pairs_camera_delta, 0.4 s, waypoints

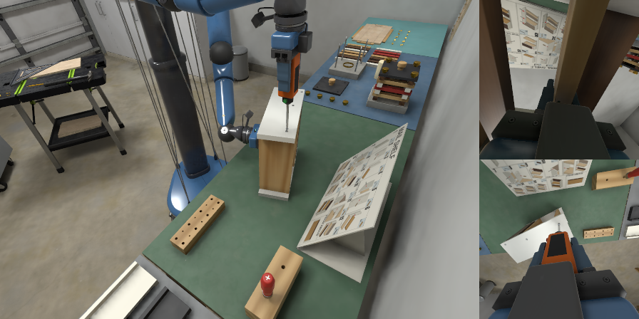R 123 -195 623, 11 73 68, -51 63 -59, 46. L 164 -77 932, 96 13 -26, 27 -69 67, 22. Base. Camera 1557, -7 -71 -70

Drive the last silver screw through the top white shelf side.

R: position x=+2 y=+16 z=+15 rotation rx=+0.2 ry=+0.3 rz=+0.7 grip=-9 | L: position x=+0 y=+0 z=+0 rotation rx=+0.1 ry=-0.1 rz=+0.3 grip=-22 | base forward=+0 left=+0 turn_left=+0.0
